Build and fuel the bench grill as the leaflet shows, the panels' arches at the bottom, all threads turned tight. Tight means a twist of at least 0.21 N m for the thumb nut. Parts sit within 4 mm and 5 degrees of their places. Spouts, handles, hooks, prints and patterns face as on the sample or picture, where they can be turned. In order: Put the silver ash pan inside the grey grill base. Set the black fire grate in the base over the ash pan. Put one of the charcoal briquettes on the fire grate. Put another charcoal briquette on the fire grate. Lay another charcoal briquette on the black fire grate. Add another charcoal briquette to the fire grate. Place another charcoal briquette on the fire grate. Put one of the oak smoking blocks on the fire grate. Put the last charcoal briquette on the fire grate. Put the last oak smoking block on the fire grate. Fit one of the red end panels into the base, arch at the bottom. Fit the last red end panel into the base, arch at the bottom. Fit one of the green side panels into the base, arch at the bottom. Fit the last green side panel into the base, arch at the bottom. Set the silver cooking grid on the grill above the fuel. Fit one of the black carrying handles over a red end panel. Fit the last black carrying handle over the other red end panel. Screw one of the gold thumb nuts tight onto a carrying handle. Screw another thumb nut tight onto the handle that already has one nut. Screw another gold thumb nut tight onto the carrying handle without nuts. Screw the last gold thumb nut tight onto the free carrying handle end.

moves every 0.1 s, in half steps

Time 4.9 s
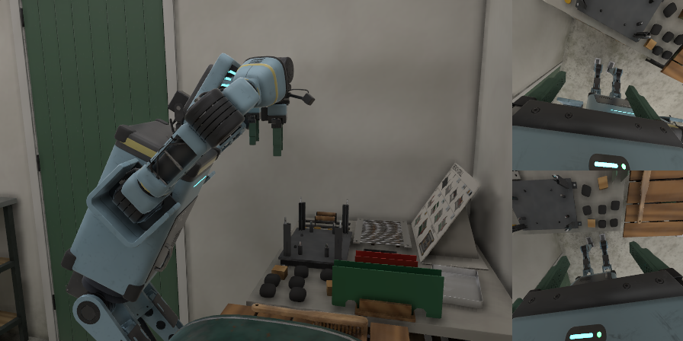C510 R514540533500600500490500400110e478513471 L498542608501600500489500401110e492520677

hold
R499492502e516514500 L498492499e509504496
R497476501e540530502 L497476501e522502490
R498458499499500497500e538514506 L497460501501500498500e518486489
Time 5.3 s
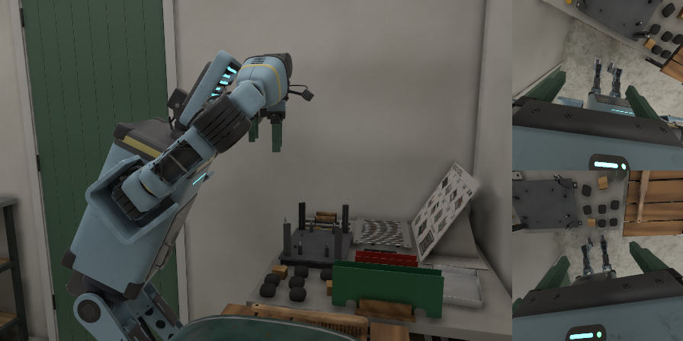C510 R514537533501600500490500400110e482516471 L498538608501600500489500401110e494520676

R498450499e512480507 L498450499499500497500e501464494
R497450501e496460507 L497450501e493456496
R497460501e493460505 L499460502e491460499
R504478500501500503500e495470501 L504478500501500503500e495470501
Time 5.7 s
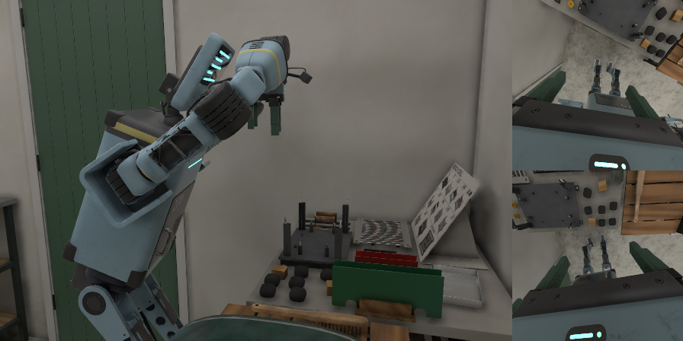C510 R513526533502600500490500401110e482509473 L497528608502600500489500401110e494512675

R508502498 L508498498
L505506499
R503506499
L497494501
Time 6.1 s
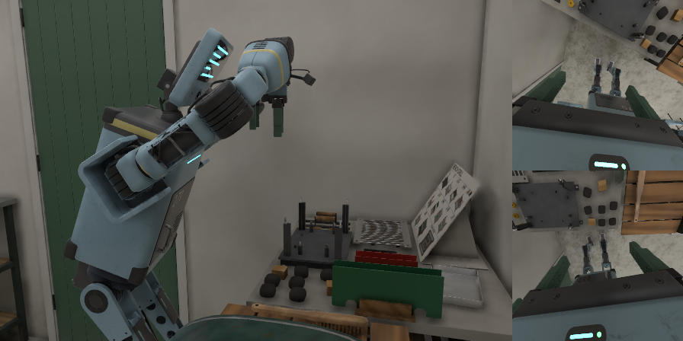C510 R515528533500600500490500400110e483509472 L498529607501600500489500401110e494511675

hold
B500500498
B503498491
B506495478
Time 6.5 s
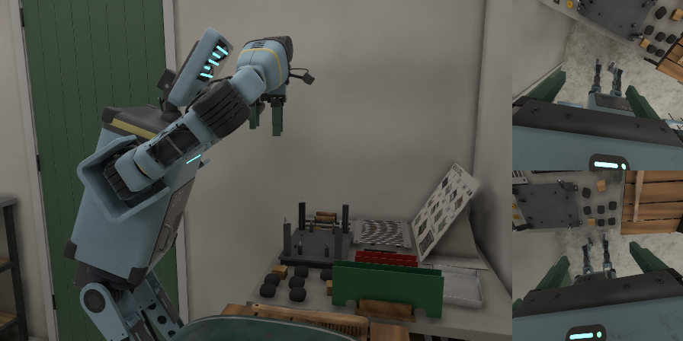C510 R514527531501600500488500401110e482508471 L499528606501600500488500401110e495511674

B510492464
B514490451
B517488441
R501500498 B518486433
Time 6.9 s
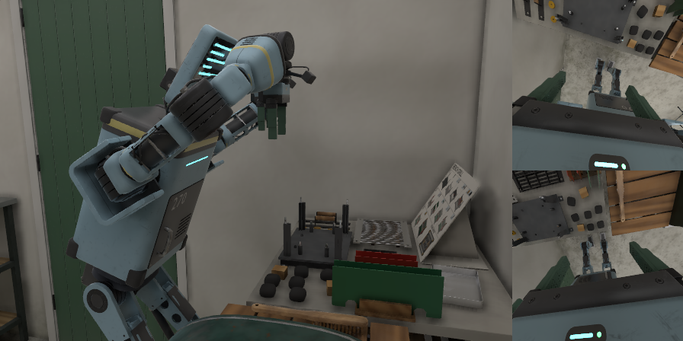C510 R512527511501600500473500404110e472508458 L509528587501600500473500404110e513511658

B519484427
B520483424
B520483424
B519485428
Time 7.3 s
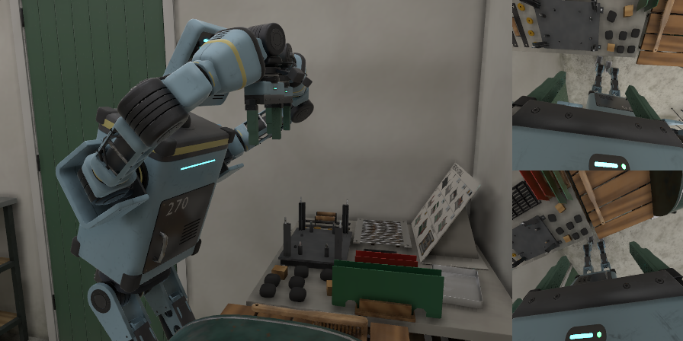C510 R505527485501600500455500411110e453508440 L516528561501600500454500411110e537511626

B518486434
B516488442
L499500502 B513490453
B509493465
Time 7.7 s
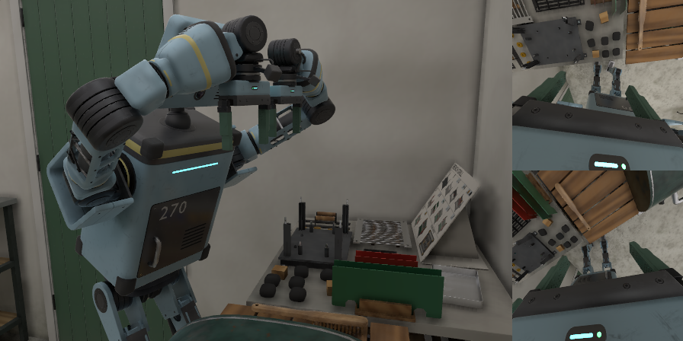C510 R493527463501600500439500421110e435508429 L519528534501600500438501421110e550511597

B505496480
hold
hold
hold
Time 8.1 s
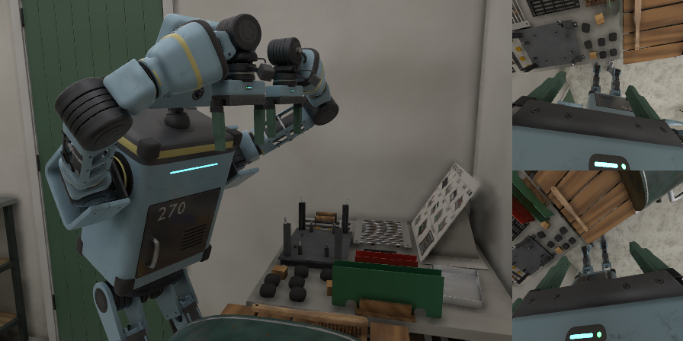C510 R492527461500600500437500422110e431508427 L519528532501600500437500423110e552511591

hold
hold
R491500495 L505502499500496500460
R478500494e472492493 L516506500500492500460e498496515
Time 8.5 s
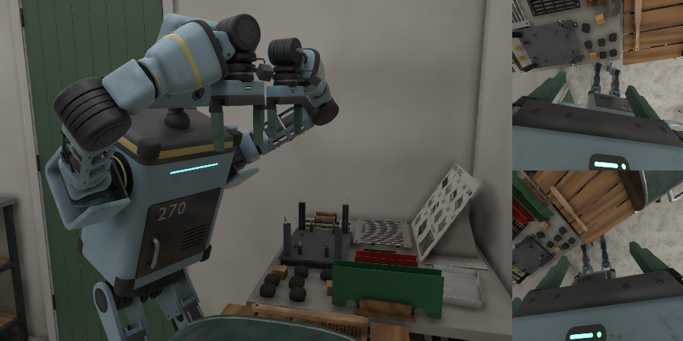C510 R490527460500600500437500422110e431508427 L520529532501600500438500421102e552511591

R457500487e444482489 L531518499500484500460e495492532
R437498478e424480484 L541530496500478500460e494494538
R418498469e414496476 L555544497500470500460e503510534
R406500467e410512472 L565552496500466500460
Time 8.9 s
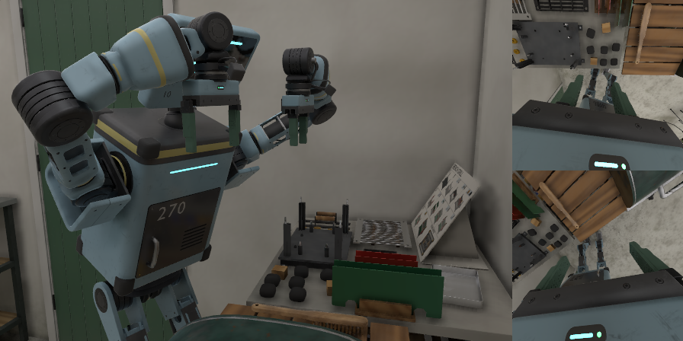C510 R476527455501600499437500422110e416506424 L530536531501600500454500411044e552511598

R403500465e410522472 L570558494500462500500
R404500466e411522479 L570560494500462500500
R413498471e413512491 L569558496499464497500
R427500474e419506500 L568562498501464498500
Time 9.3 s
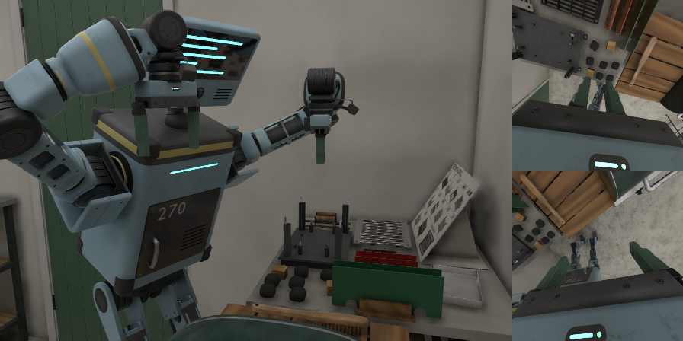C510 R456527448501600499437500422110e397510419 L545549530501600500479500402026e555518602

R450498483e442502504 L569562496500462500500
R471500490e466500503 L570560494498462499500
R489502496e483500502 L569562496500464500500
R497500498 L569562496500464500500
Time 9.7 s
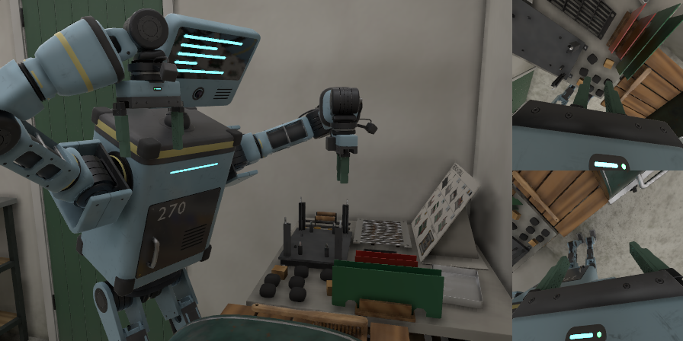C510 R451527446501600499437500422110e388510420 L560562529500600500507500400026e557525604

L569564496501464498500
L569562496499464497500
L569562496498462499500
L570562494500462500500
